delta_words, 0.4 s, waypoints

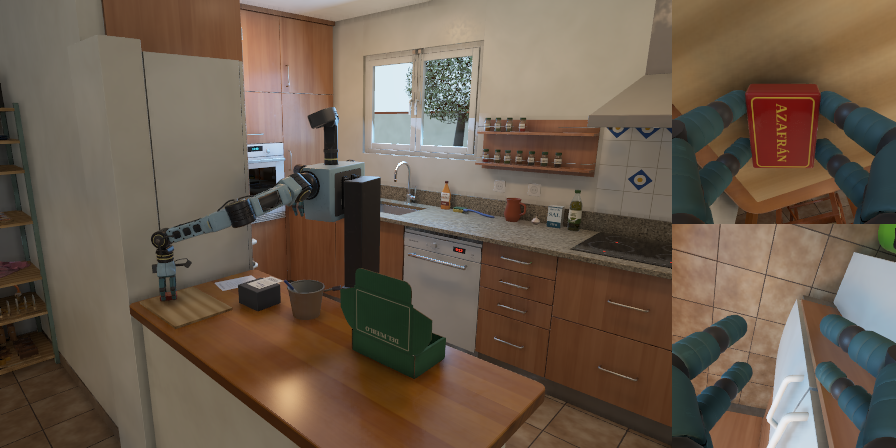R -180 491 2343, 0 100 2, -50 2 -86, 46, tips 18 -31 131, 19 31 131, -19 31 131, -19 -31 131. L -638 651 1608, 0 100 0, 31 0 -95, 40, tips 19 27 131, 19 -29 131, -19 -28 131, -19 28 131. Base. Camera 1627, 0 23 97, 100 1 0

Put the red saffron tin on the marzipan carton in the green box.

R right 0 tipaway 0 open 1t500500500i500499500m500500500r500500500 L right 18 up 80 away 20 cw 5 close 15t500490498i500515496m500515496r500486496 B500500500
